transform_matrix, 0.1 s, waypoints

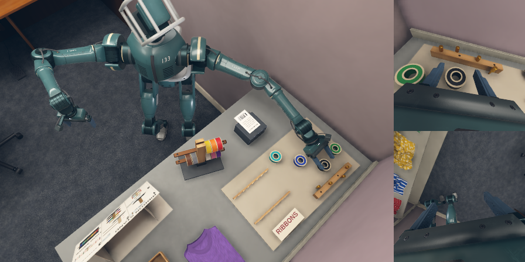R 432 -319 162, 0 0 -100, 0 -100 0, 110. L 517 847 68, 60 63 -49, 72 -69 0, 69. Base. Camera 935 273 1274, -41 -4 -91, -6 100 -1
right matrix: 1.000 -0.001 0.000 0.432 -0.001 -1.000 0.001 -0.319 0.000 -0.001 -1.000 0.162; gripper: 0.110
left matrix: 0.340 0.721 0.604 0.517 0.348 -0.693 0.631 0.847 0.874 -0.004 -0.486 0.068; gripper: 0.069
base: 0.000 0.000 0.000

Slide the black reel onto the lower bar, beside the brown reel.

right matrix: 1.000 -0.001 0.001 0.432 -0.001 -1.000 0.001 -0.318 0.001 -0.001 -1.000 0.162
left matrix: 0.338 0.720 0.606 0.517 0.340 -0.694 0.635 0.849 0.877 -0.009 -0.480 0.064
